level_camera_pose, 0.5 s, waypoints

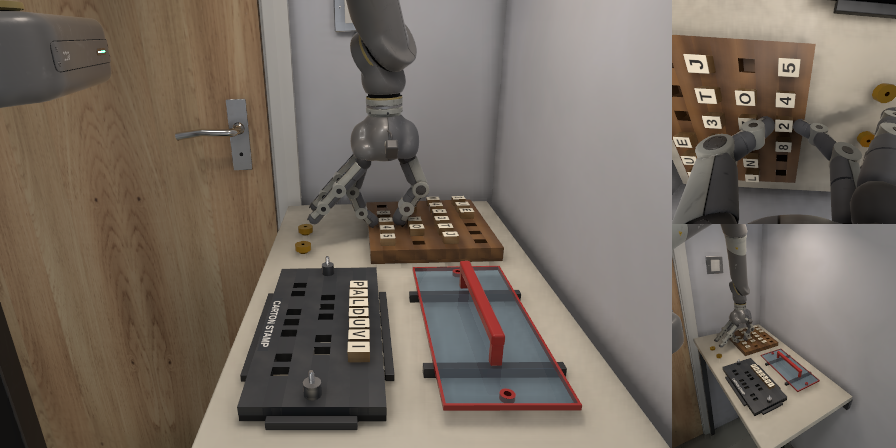R 75 306 829, 1 100 0, -100 1 3, 25, tips 0 -25 176, 30 123 158, 0 23 178, -30 124 157. Camera 354, -1 36 93, 100 4 0
R519576457501600500400501503025t500500500i500500500m500500500r500500500

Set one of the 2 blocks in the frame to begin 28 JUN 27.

R519577457501600500400501503005t500511497i500495504m500482494r500495504
